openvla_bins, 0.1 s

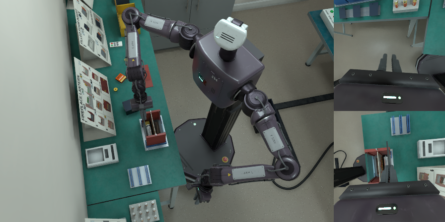R -124 34 1688, 7 76 65, -98 19 -11, 2. L 147 444 1564, -24 71 67, -19 -71 68, 13. Base. Camera 1748, 2 -45 -89

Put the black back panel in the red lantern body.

128 132 137 128 128 128 0 128 128 128 128 128 128 30 128 128 128
